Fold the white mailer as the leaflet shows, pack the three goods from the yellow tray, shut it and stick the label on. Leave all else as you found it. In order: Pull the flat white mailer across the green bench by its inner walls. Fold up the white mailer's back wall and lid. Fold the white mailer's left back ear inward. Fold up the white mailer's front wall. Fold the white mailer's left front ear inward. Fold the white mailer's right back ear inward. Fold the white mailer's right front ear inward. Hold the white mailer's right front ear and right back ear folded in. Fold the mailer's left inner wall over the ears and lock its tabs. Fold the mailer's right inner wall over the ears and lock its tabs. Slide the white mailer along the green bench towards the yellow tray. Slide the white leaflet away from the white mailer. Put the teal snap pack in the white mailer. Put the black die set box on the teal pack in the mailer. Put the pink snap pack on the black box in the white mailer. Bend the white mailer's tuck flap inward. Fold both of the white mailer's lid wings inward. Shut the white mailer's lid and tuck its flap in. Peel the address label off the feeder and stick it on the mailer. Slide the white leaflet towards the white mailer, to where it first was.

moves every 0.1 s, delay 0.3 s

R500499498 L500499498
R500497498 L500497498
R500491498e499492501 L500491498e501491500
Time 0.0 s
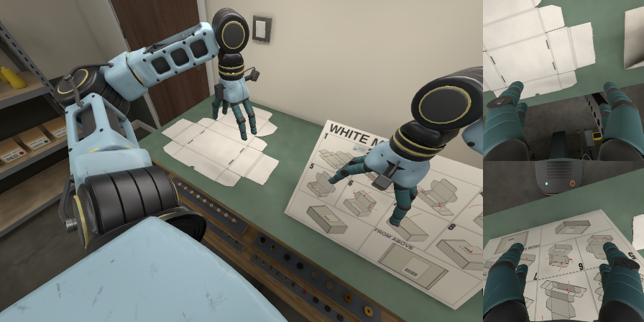C548 R568584301500600500433500574112t519434631i519566631m481566631r481434631e596540230 L494578357500600500567500425112t519566631i519434631m481434631r481566631e426546332 E548548

R500483499e499485501 L500483499e501483500
R500474499e499477501 L500474499e501476500
R499470498e499474501 L499469498e501472501
R499469498e499472501 L499468498e501470500
R500471498e499473501 L500471498e501471500
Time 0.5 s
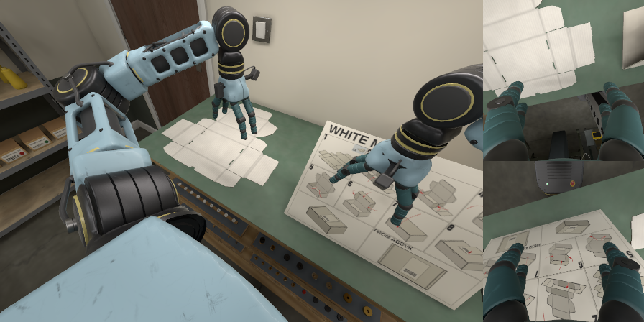C548 R568583301500600500433500574112t519434631i519566631m481566631r481434631e596539230 L495577357500600500567500425112t519566631i519434631m481434631r481566631e426545332 E548548

R500474498e499475501 L500474499e501474500
R500477499e500477501 L500477499e501476500
R500476499e500476501 L500475498e500474500
R500472499e500473501 L500472498e500471500
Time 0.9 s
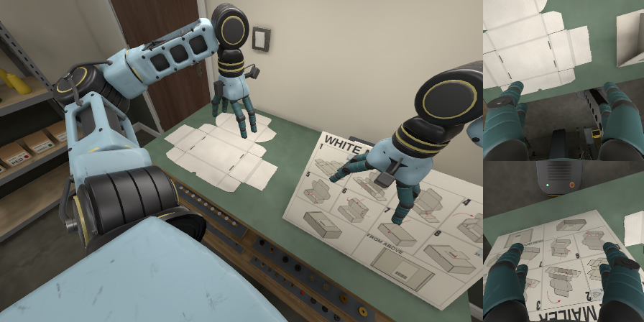C548 R568582301500600500433500574112t519434631i519566631m481566631r481434631e596539230 L494576357500600500567500425112t519566631i519434631m481434631r481566631e426545332 E548548

R500472498e500471501 L500471498e500470500
R500477498e500474500 L499476498e500473500
R500486498e500483501 L499485498
hold
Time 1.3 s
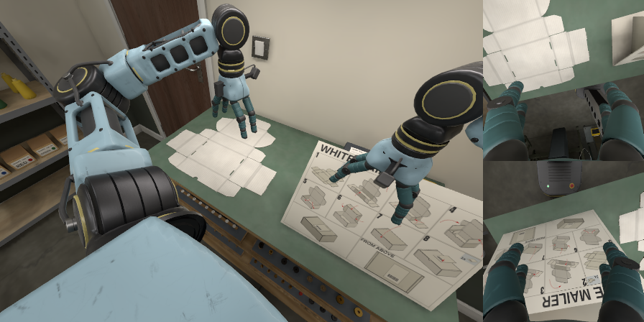C548 R568583301500600500433500574112t519434631i519566631m481566631r481434631e596539230 L494577357500600500567500425112t519566631i519434631m481434631r481566631e426545332 E548548

hold
hold
hold
hold
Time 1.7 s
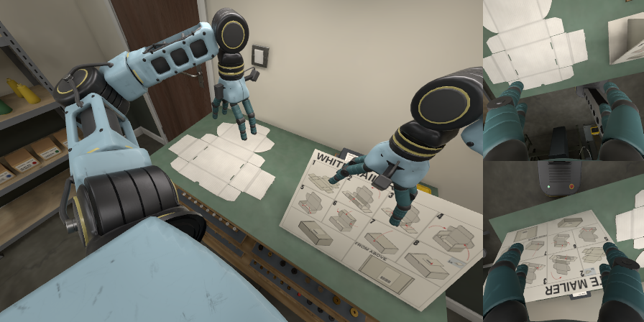C548 R568584301500600500433500574112t519434631i519566631m481566631r481434631e596540230 L494578357500600500567500425112t519566631i519434631m481434631r481566631e426546332 E548548

E495501
E475505
E443512
R500499498 E409519
E382525
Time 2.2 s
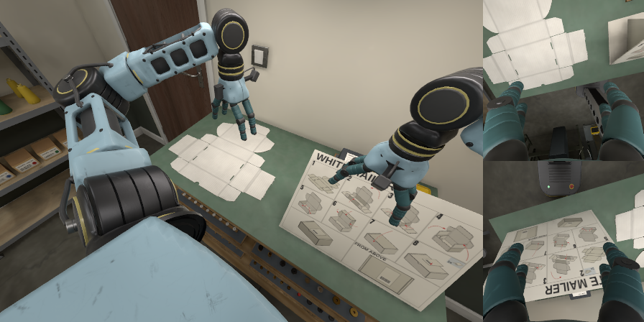C548 R568584301500600500433500574112t519434631i519566631m481566631r481434631e596540230 L494578357500600500567500426112t519566631i519434631m481434631r481566631e425546332 E548548

E370527
E375526
E396522
L501499499 E431515
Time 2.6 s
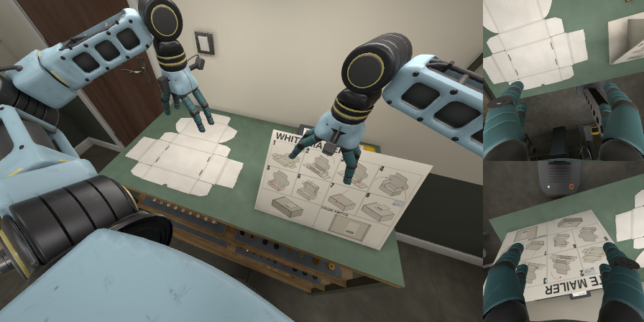C552 R542583319500600500413500550112t519434631i519566631m481566631r481434631e591538261 L455577350500600500587500450112t519566631i519434631m481434631r481566631e397544304 E530552

hold
hold
hold
hold
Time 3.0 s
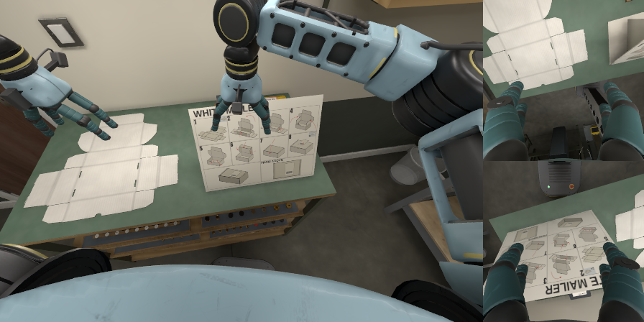C558 R497581330500600500400500505112t519434631i519566631m481566631r481434631e567537300 L405575317500600500600500495112t519566631i519434631m481434631r481566631e375542251 E503557

hold
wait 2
B500502501
B499507502
B498513504
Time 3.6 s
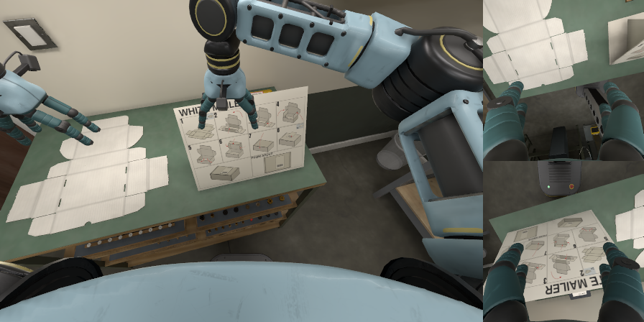C558 R492581330500600500400500500112t519434631i519566631m481566631r481434631e564536303 L401575313500600500600500500112t519566631i519434631m481434631r481566631e374542245 E500558

B497520506
B496527508
B495533509
B495538511
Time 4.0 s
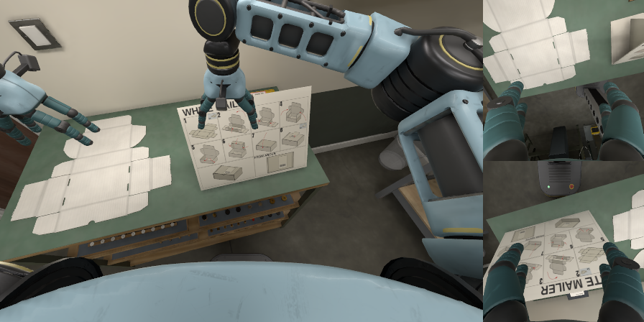C558 R492581330500600500400500500112t519434631i519566631m481566631r481434631e563536303 L401574313500600500600500500112t519566631i519434631m481434631r481566631e374542245 E500558

B494542512
B493547514
B492551515
B492555516
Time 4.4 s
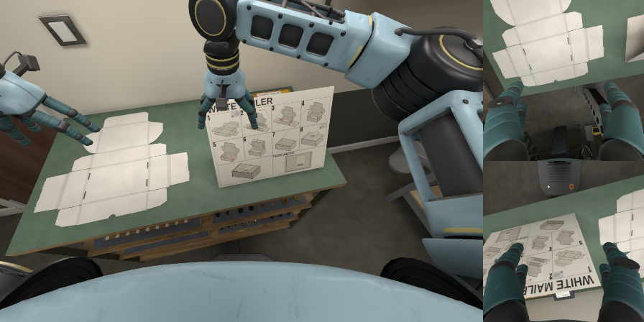C558 R492581330500600500400500500112t519434631i519566631m481566631r481434631e566536303 L401575313500600500600500500112t519566631i519434631m481434631r481566631e376542245 E500558

B491557517
B491560518
B491561518
B491562518
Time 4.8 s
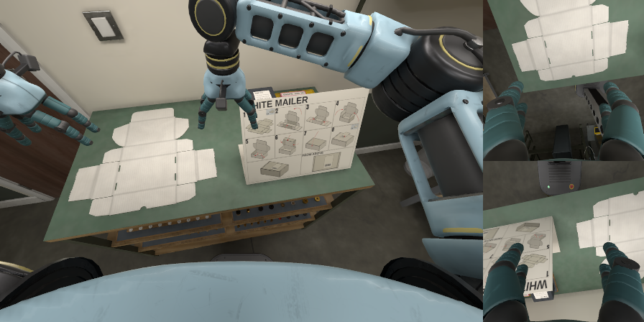C558 R492581330500600500400500500112t519434631i519566631m481566631r481434631e567536303 L401575313500600500600500500112t519566631i519434631m481434631r481566631e377542246 E500558

B490562518
B491561518
B491560517
B491558517
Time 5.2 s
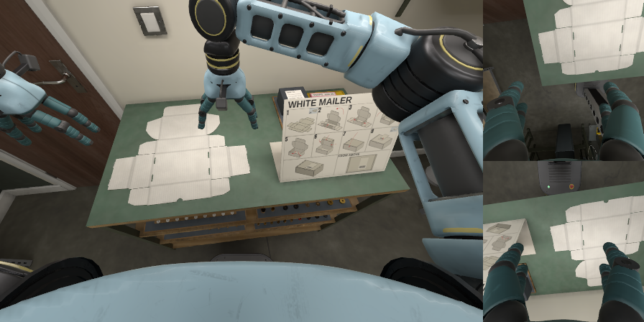C558 R492581330500600500400500500112t519434631i519566631m481566631r481434631e567536303 L401575313500600500600500500112t519566631i519434631m481434631r481566631e378542246 E500558

B491555516
B492551515
B493547514
B494543513
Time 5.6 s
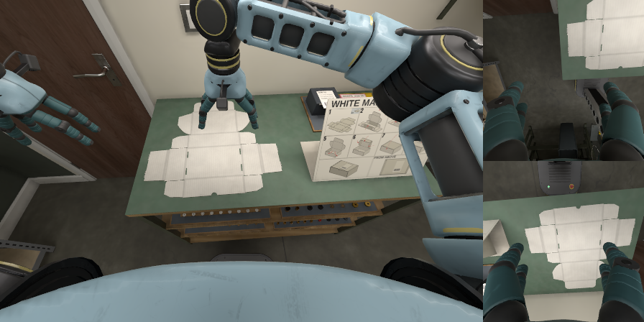C558 R492581330500600500400500500112t519434631i519566631m481566631r481434631e564536303 L401575313500600500600500500112t519566631i519434631m481434631r481566631e375542245 E500558

B495538511
B495533509
B496527508
B497520506
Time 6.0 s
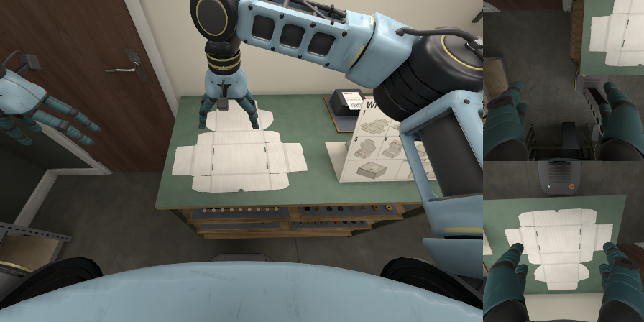C558 R493581330500600500400500500112t519434631i519566631m481566631r481434631e567536304 L401575313500600500600500500112t519566631i519434631m481434631r481566631e377542246 E500558

B498514504
B499508502
hold
hold
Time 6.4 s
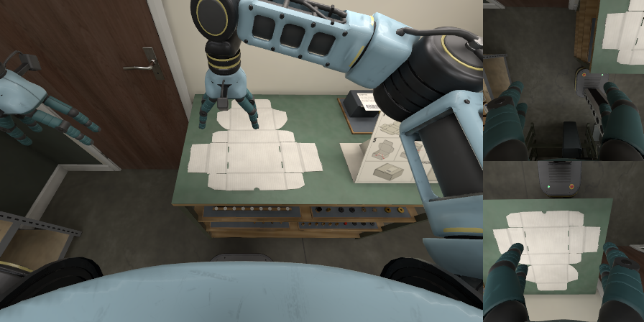C558 R493581330500600500400500500112t519434631i519566631m481566631r481434631e566536304 L402575313500600500600500500112t519566631i519434631m481434631r481566631e376542245 E500558

hold
hold
hold
R509511517503502503500t500506500i500494500m500494500r500506500 L494503514502513506500t500494500i500506500m500506500r500494500
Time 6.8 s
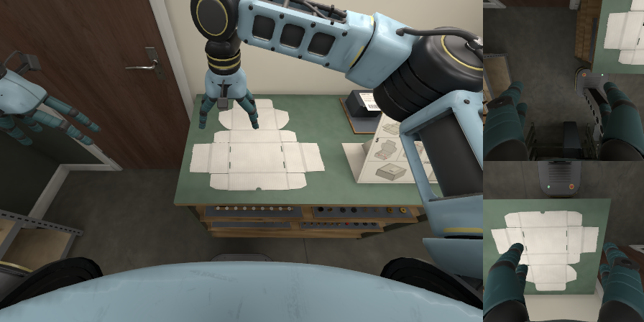C558 R492581330500600500400500500112t519434631i519566631m481566631r481434631e564536303 L401575313500600500600500500112t519566631i519434631m481434631r481566631e374542245 E500558

R520523536506504506500t500512500i500488500m500488500r500512500 L491506531504527511500t500488500i500512500m500512500r500488500e505483518
R532533550509506508500t500512500 L491509544505538516500t500488500i500512500m500512500r500488500e508481527
R538537554510506508500t500511500i500489500m500489500r500511500 L494511549504542517500t500489500i500511500m500511500r500489500
R542538552511505507500t500511500i500489500m500489500r500511500 L498512549503544517500t500489500i500511500m500511500r500489500
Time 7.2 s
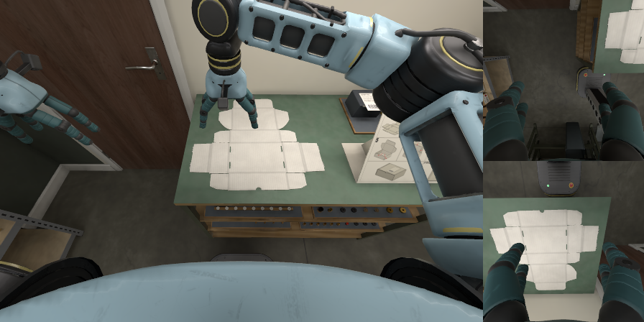C558 R493581331500600500400500500112t519435631i519565631m481565631r481435631e564537304 L401575314499600500600501497112t519565631i519435631m481435631r481565631e375541245 E500558

R544538549512504505500t500511500i500489500m500489500r500511500 L500513547502545517500t500489500i500511500m500511500r500489500e512489531
R547538544513503504500t500511500i500489500m500489500r500511500 L505515546501545517500t500489500i500511500m500511500r500489500
R551539541513503502500t500511500i500489500m500489500r500510500 L510518546500545516500t500489500i500511500m500511500r500489500
R554539537513502501500t500511500i500489500m500489500r500511500e529517491 L516520545499545516500t500489500i500511500m500511500r500489500
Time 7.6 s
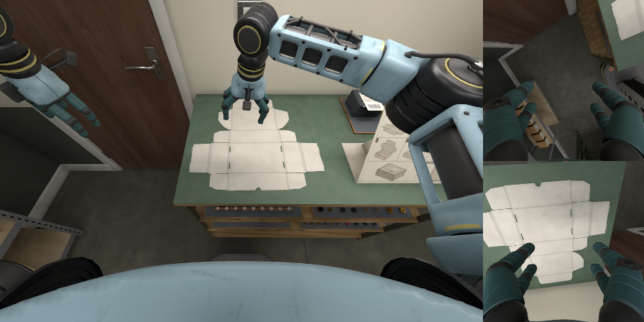C558 R504594350491599511401490506081t519452631i519549632m481549632r481451632e573543303 L397579330482598509585520450081t519548631i519451631m481451631r481549631e377535254 E500558

R557539535512502500500t500512500i500489500m500489500r500511500e528516489 L520522544499545515500t500488500i500511500m500511500r500489500
R560539531512501498500t500512500i500489500m500489500r500511500e528515487 L525525542498545515500t500488500i500512500m500512500r500488500e518501532
R562539526512500497500t500513499i500488499m500488499r500512499e528515486 L528527540497545515500t500488500i500512500m500512500r500488500
R563538521512499496500t500513499i500487499m500487499r500513499 L533530538497546514500t500487500i500513500m500513500r500487500
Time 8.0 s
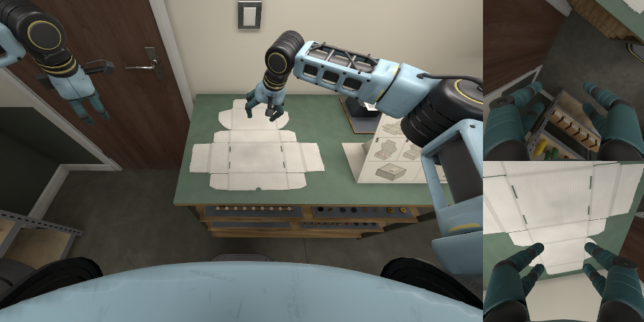C558 R520607364489596525401487507055t519466632i519537632m481537632r481463632e583550300 L399585346472594519546531417055t519534631i519463631m481463631r481537631e382532264 E500558

R565538517511499495500t500513500i500487500m500487500r500513500 L537532536496546514500t500487500i500513500m500513500r500487500
R566538512511498494500t500510500i500488500m500488500r500512500 L541536532496546513500t500491500i500513500m500513500r500487500
R567538508510497493500t500505500i500489500m500489500r500511500 L545538530496546513500t500494499i500506499m500508499r500494499
R567537503510496492500t500503500i500494500m500494500r500506500 L548541526496546512500i500506499m500506499r500493499e527510530
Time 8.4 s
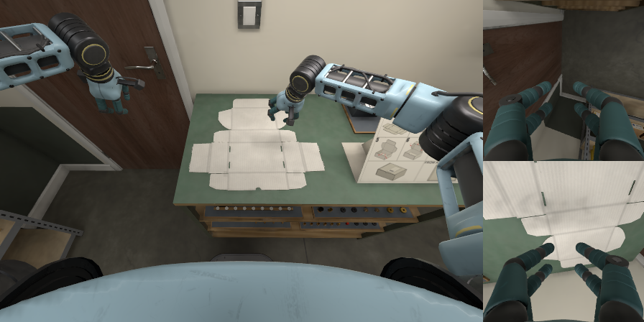C558 R536617372491593535401488506030t519479631i519525631m481525631r481474631e592554296 L406592358469591529502531405031t519521632i519475632m481475632r481525632e388532275 E500558

R564535500509495492500t500501500i500499500m500499500r500501500 L552543523496546512500t500496499i500505498m500504498r500495498
R546525497506496494500t500505498i500494497m500494497r500506497 L554545518497546512500t500492497i500512495m500511495r500488495
R526514497503498496500t500501500i500499500m500499500r500501500 L558547514497546511500t500499499i500503499m500503499r500497499
Rt500503499i500494498m500494498r500506498 L560549509498546510500t500495497i500510496m500510496r500490496
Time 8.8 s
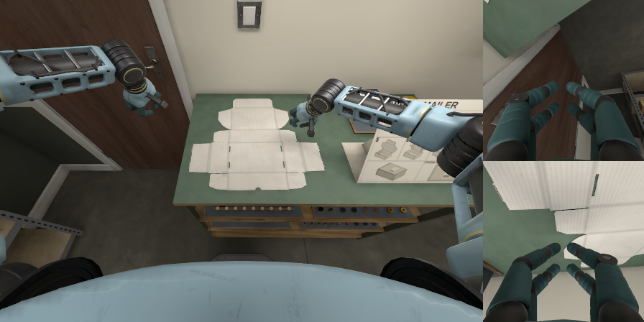C558 R560631376497589546400496501007t519489631i519513631m481513631r481487631e601559290 L422606370474588540445521419009t519511631i519486631m481487631r481514631e395535285 E500558

Rt500505498i500490497m500490497r500510497 L561550505499545509500t500501501i500498501m500498501r500502501
Rt500498501i500500501m500500501r500500501 L562550500499544509500t500496499i500506498m500505498r500494498
R499500499 L560547496500541508500t500496499m500505498
R500506499 L544540495500530505500t500492497i500511495m500511495r500489495
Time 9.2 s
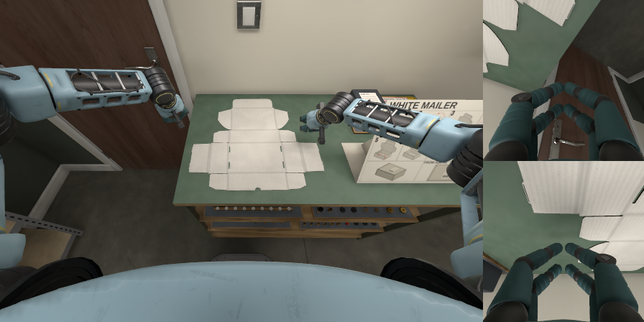C558 R569637376499587550400500499001t519492630i519509630m481509630r481491630e605561286 L440622375485587547411508456000t519507629i519493628m481493628r481506628e405541293 E500558

R500513498 L525532495t500504502i500496503m500496503r500505503
R499519498 L510526496
R499519498i500501500m500501500 L502523497i500496502
R498514498 L500516498501501500500m500498501
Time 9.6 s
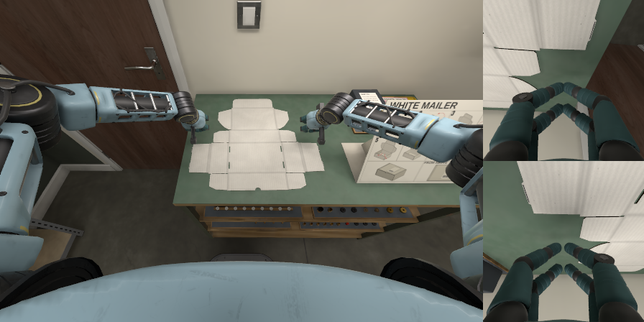C558 R569638376499587550400500499004t519490631i519509631m481509631r481490631e604562286 L458637375498587549400500495000t519506629i519494628m481494628r481505628e414549299 E500558

Lr500501500
hold
R500500498
hold
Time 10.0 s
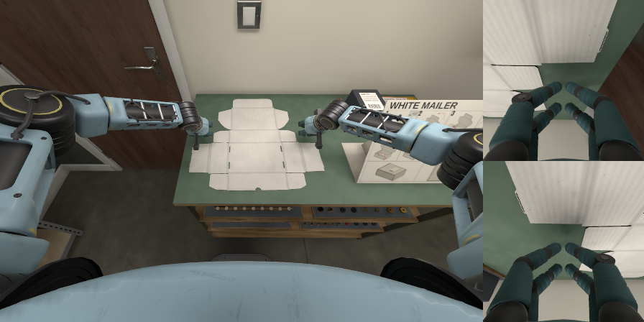C558 R569644376499587550400500499005t519489631i519510631m481510631r481490631e603564286 L459644375499587550400500498004t519510631i519490631m481490631r481510631e416554299 E500558

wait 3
R499499498 L499499497
R499498498
hold
hold
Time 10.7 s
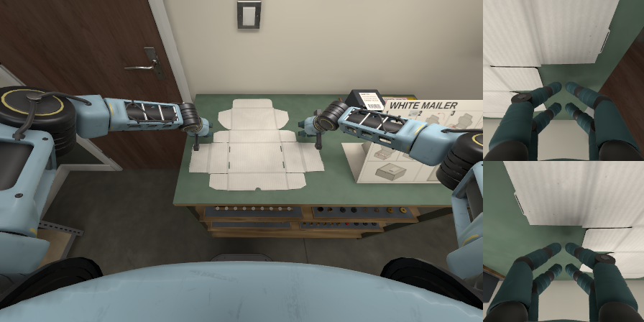C558 R569644376499587550400500499005t519489631i519510631m481510631r481490631e603565286 L459644375499587550400500499005t519510631i519490631m481489631r481510631e416554299 E500558

L500499499
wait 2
R500508499 L500508498
R500516498 L500515498
R500519498 L500519497
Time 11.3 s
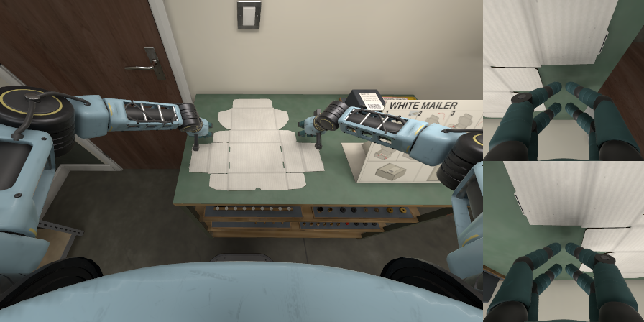C558 R569644376499587550400500499005t519489631i519510631m481510631r481490631e603565286 L459644374499587550400500499005t519510631i519490631m481489631r481510631e416554299 E500558

R500515497 L499516496
R499509494 L500509494
R499504492e501499499 L500505491
R500504490500500500500e503498498 L500505490
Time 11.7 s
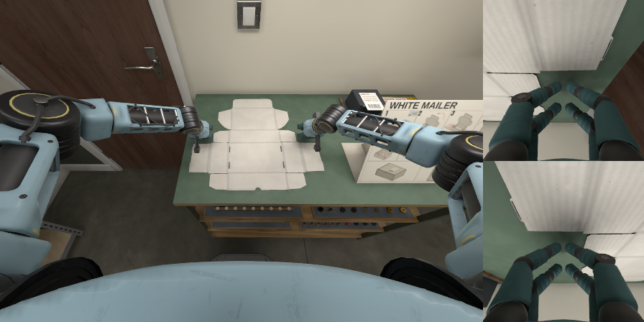C558 R569648376499587550400500499005t519489631i519510631m481510631r481490631e602566287 L459648374499587550400500499005t519510631i519490631m481489631r481510631e417556300 E500558

R500503488 L500504488t501501500i500499501
R500503478 L499504478
R500503466t501499500 L499504467i500498502
R501503457i500502501 L499504458t501502501i500497502e477504489
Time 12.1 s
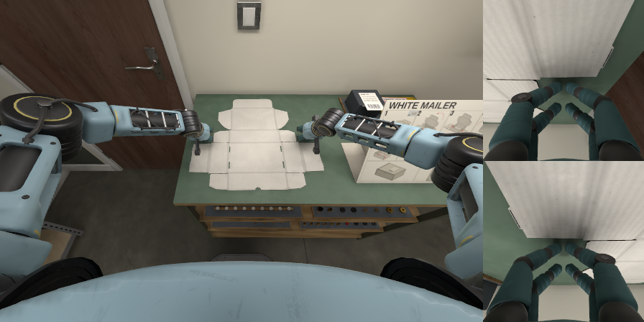C558 R569649375499586550400500499004t518490631i519510631m481510631r481490631e602567287 L459649374499586551400500499003t518510631i519491630m481489631r481510631e417557300 E500558

R501503453500501500500 L499504455499501500500t501502501i500496502e474507486
R501503453t501499500 L500504455t501502501e476508486
R500503453 L499505456i500496502e482505489
R500503453i500502501 L500505456i500496502
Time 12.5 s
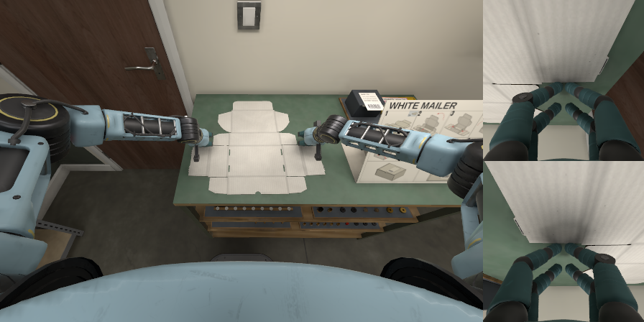C558 R569649366499586550400500499003t518490631i519510630m481510631r481490631e608566282 L459649365499586551400500499002t518510630i519492630m481489631r481510631e412556298 E500558

R500503453t501499501 L500505455t501502501i500495502
R500503452499501500500i500503502 L500505454
R500503454 L499505456500501500500
R499503462 L499505463i500494502
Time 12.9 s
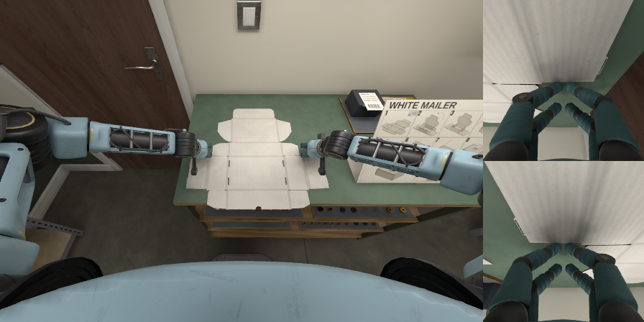C558 R570649351500586551400500500004t519490630i519510631m481510631r481490631e615565274 L460649351500586550400500500003t518510631i519491631m481489631r481510631e405557294 E500558

R500503472 L499505473
Rt501498501 L500505484499500500500
R500503491i500504501 L500505491t502502501i500494502
hold
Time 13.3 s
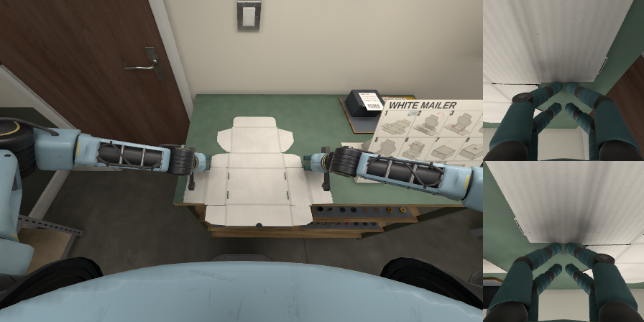C558 R570649338500586551400500500004t519490631i519510631m481510631r481490631e620564266 L460649338500586551400500500004t518510631i519491631m481489631r481510631e399558290 E500558

hold
hold
R498493498501500500500t500485500i500517500m500512500r500488500 L499492501501498497500i500493502
R495483498502500500500t500471499i500533499m500524500r500476500 L498480506502494493500
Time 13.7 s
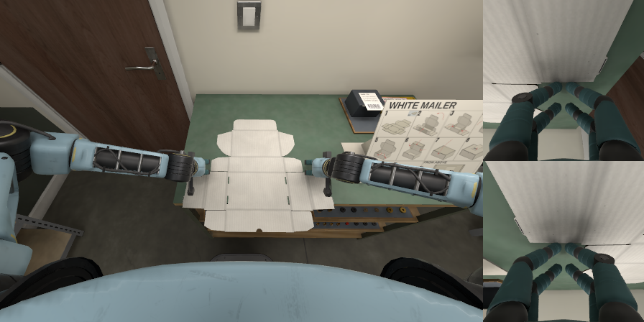C558 R570649334500586550400500500004t519490631i519510631m481510631r481490631e621563264 L460649335500586551400500500004t518510631i519490631m481489631r481510631e398559289 E500558

R488477495504500500500t500455496i500548495m500534500r500466500 L498470514499489484500t501502501e483486487
R479477487505500500500t500467499i500535498m500534500r500466500 L498467518493485475500t499500500i500502500e481483484
R468485476506500500500t500483500i500518499r500476499 L499472521485482466500t499499499i500505499
R460492466507500500500t500497501i500504501 L501476524479479459500t499498499
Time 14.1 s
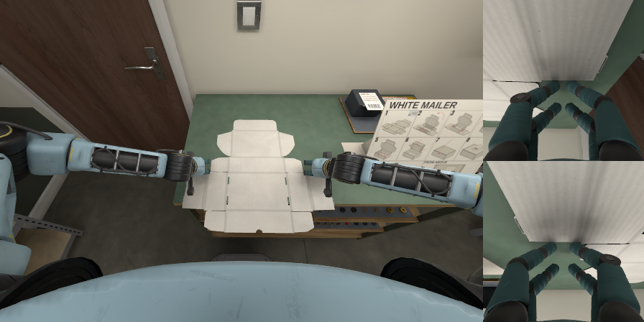C558 R569647333500586551400500500030t519477632i519523632m481519631r481481632e621563263 L459647335501586551400502498010t520512632i519486632m481489631r481510631e397558288 E500558

R454497461507500500500i500499501e489517514 L502481526476476456500i500503499
R451499458507500500500e484522519 L502485526474474455500
R450499457507500500500i500499501e479527523 L502491525472472456500
R450499457507501500500 L501498522470471457500
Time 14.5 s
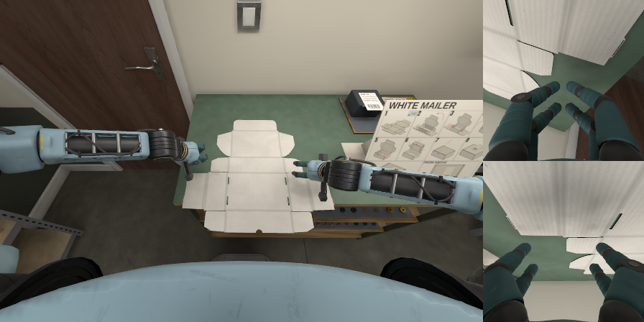C558 R561642328500583556400500500093t519446631i519555630m481551632r481449631e621564263 L460638341520589541408532477007t519511631i519488632m481489631r481511631e391553283 E500558

R450500456507501501500 L501502520469471458500
R451500457507500501500 L501505518468471458500
R455503459507500501500 L502507517468471459500
R460505462506500500500 L503508516468472459500e516550494
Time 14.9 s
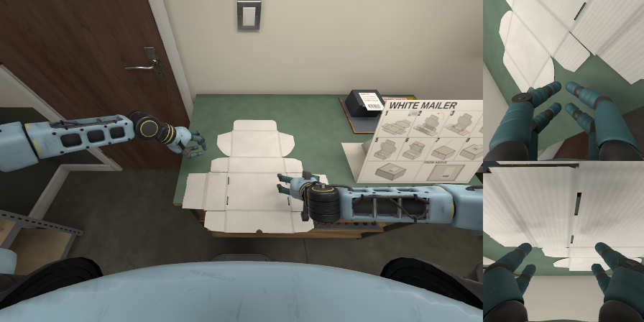C558 R545641314501578562400501501091t519446631i519554631m481553631r481447631e615572269 L461635348552581525443555439005t519510631i519489631m481489631r481511631e389557280 E500558

R466509466505500500500 L503513514470473460500e521555492
R472512470504500500500 L503519511472476462500e528559490
R481514479 L504527508475479464500e538560491
R490514488 L504532505479482467500e546556494
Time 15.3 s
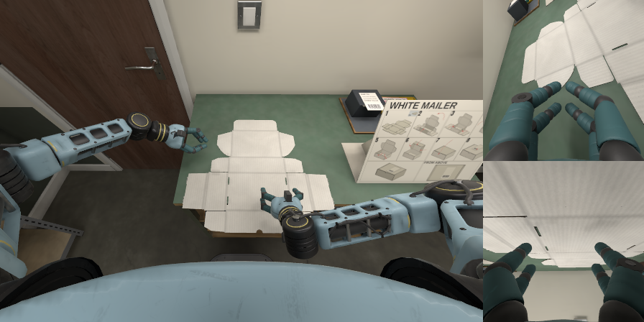C558 R532641302500574567400500501091t519446631i519553631m481553631r481447631e603585275 L462636354575563520485545412005t519510631i519489631m481489631r481511631e393570280 E500558

R497513495 L504527501485487476500e538540496
R500512499 L503517499492492486500
R501511500
R501510500
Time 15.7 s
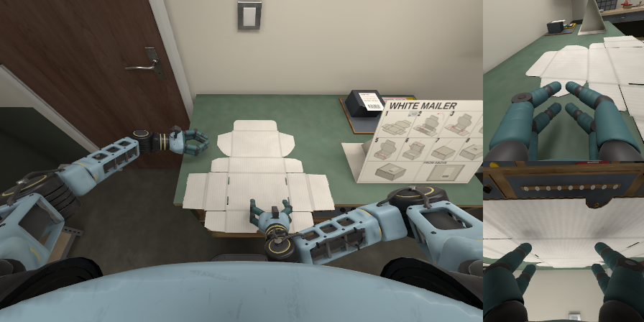C558 R523646294501571571400500501091t519446631i519553631m481553631r481447631e595594275 L464642359591532527525510404005t519510631i519489631m481489631r481511631e404588278 E500558

R501511501
R501510501t500501501 L502500499
R500507501 L509500500500501500500
R500504500 L518500501500502500500e512505504
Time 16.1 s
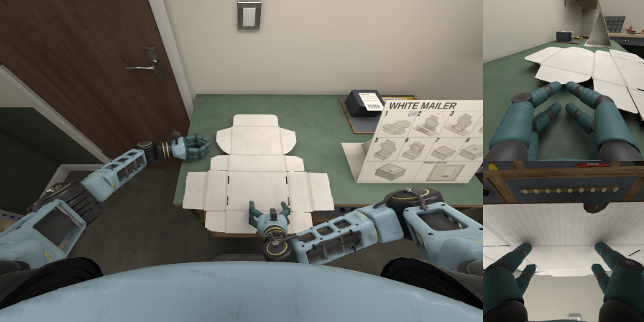C558 R522650294501571571400500501091t519446631i519553631m481553631r481447631e594595275 L464646359592522531532500405005t519510631i519489631m481489631r481511631e409594277 E500558

Ri500499500 L528499501500503500500e518508505
L536499501500504500500e523510504
Rt500501500 L541499500500504500500
L543500500500504499500
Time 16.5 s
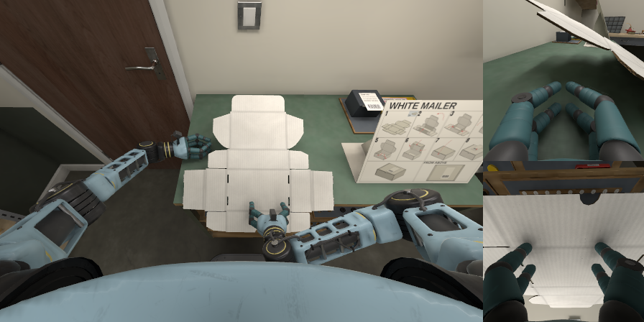C558 R522652294501571570400500501091t519447631i519553631m481553631r481447631e594595275 L466647359593522530531500405005t519510631i519489631m481489631r481511631e410594277 E500558

R501499500 L543500500501504499500
R501497499 L541499500501504499500
R501496499i500499500 L530499500
R500495499
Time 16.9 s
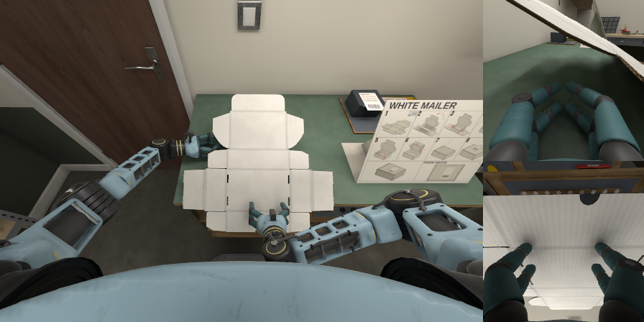C558 R522652294501571570400500501091t519447631i519553631m481553631r481447631e593595275 L477647360594522527527500404005t519510631i519489631m481489631r481511631e418597279 E500558

R500495500t500500499
R500494500501500500500
R500489500502500500500e500496505
R500484500t500499500
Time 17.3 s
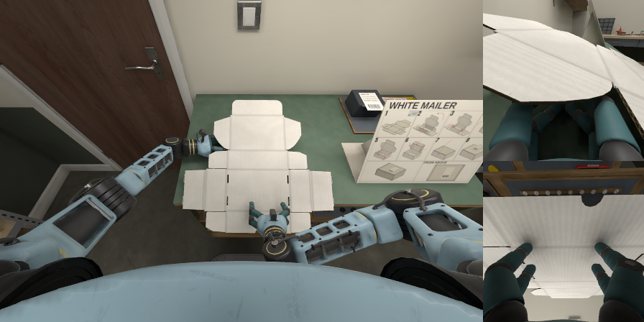C558 R522651294501571570400500501090t519447631i519553631m481553631r481447631e593595275 L489647360595521523524500403005t519510631i519489631m481489631r481511631e424598282 E500558

R502479505503500500500t500500501 Lt499500500
R503477513505500500500
R506481525507500500500
R507488534508500500500
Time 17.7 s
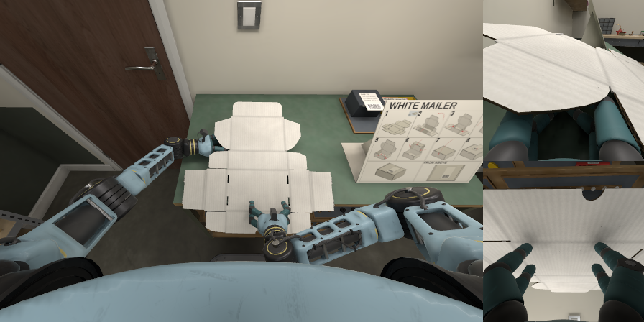C558 R522648294501570571400500501090t519447630i519553631m481553631r481447631e594594275 L490647360595521523524500403005t519510631i519489631m481489631r481511631e424598282 E500558

R507495537509500500500
R506501533508500500500 Lt500501500
R504506521
R503510508503500500500e499499502
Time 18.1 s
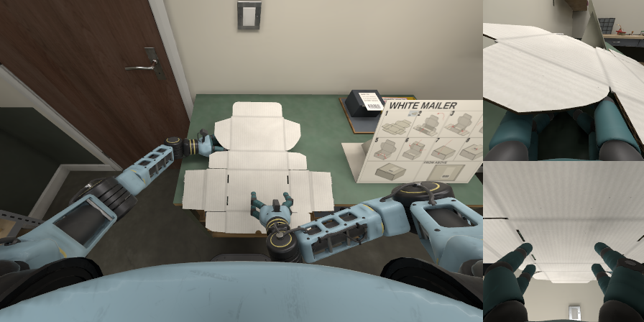C558 R524642301501566575400500501089t519447631i519553631m481553631r481447631e596590277 L489647360595521523524500403005t518510631i519489631m481489631r481511631e424598282 E500558

R501512499 Lt501500500
R500513496
R500513495
R500513495
